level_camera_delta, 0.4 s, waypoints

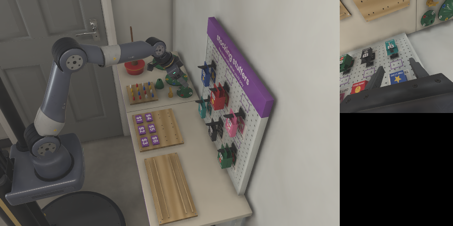R 55 862 1077, 52 84 16, -23 -4 97, 69. Base. Camera 1177, 0 71 71, 100 0 0

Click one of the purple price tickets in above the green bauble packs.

R410620530490496531500 B500500500
